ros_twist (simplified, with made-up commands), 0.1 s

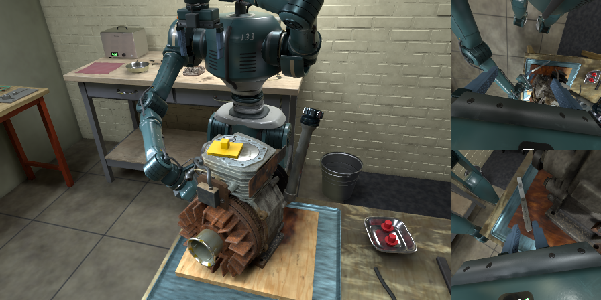R 455 63 58, -48 47 -74, 70 71 -1, 26. L 288 -20 454, 0 0 -100, 0 100 0, 110. Base. Camera 1128 456 697, -77 -38 -52, -42 91 -5

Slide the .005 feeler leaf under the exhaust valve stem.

right_twist: {linear: {x: 0.005, y: 0.013, z: -0.012}, angular: {x: 0.00, y: 0.00, z: 0.00}}
right_gripper: {position: 0.026}
left_twist: {linear: {x: 0.000, y: 0.000, z: 0.000}, angular: {x: 0.00, y: 0.00, z: 0.00}}
left_gripper: {position: 0.110}
cmd_vel: {linear: {x: 0.000, y: 0.000}, angular: {z: 0.00}}
